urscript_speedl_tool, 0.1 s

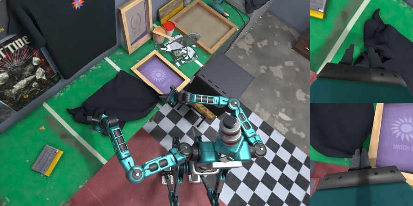R 219 1250 604, -68 67 31, 42 1 91, 6. L -206 1191 362, -54 83 17, 30 0 95, 44. Camera 1319, 12 91 40, 99 -14 0

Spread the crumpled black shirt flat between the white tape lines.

speedl(in_tool([0.000, 0.000, 0.000, 0.00, 0.00, 0.00]), a=5) # right
rq_move(242) # right
speedl(in_tool([-0.030, 0.033, 0.040, 0.00, 0.00, 0.00]), a=5) # left
rq_move(136) # left
